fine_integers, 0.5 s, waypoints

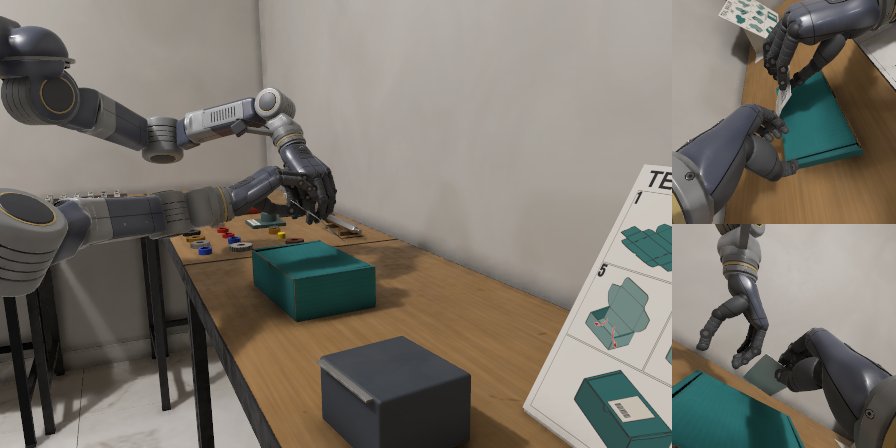R 554 218 927, 70 49 -53, 43 31 85, 0, tips 15 41 124, 20 53 125, 4 51 124, -13 71 122, -27 74 109. L 537 319 895, -1 1 -100, -71 70 2, 45, tips 15 -17 125, 21 -77 125, 4 -77 126, -13 -77 122, -28 -79 110. Base. Camera 767 -769 1095, -15 97 -20, 99 15 -3
55408,21831,92728,11125,21406,11852,0,1532,4085,12417,2002,5308,12452,416,5143,12350,-1272,7132,12185,-2739,7381,10917,53662,31912,89460,12113,-28895,-209,4475,1499,-1705,12464,2129,-7683,12538,385,-7677,12553,-1273,-7740,12164,-2752,-7860,10963,0,0,0

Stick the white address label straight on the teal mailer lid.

53894,20635,88600,10702,21761,12033,0,1574,4654,12235,1989,4817,12254,385,4897,12252,-1272,7128,12188,-2718,7431,10913,53685,31878,89462,12114,-28901,-226,4486,1511,-1684,12465,2122,-7703,12599,387,-7681,12550,-1271,-7743,12160,-2746,-7877,10961,15,-8,0
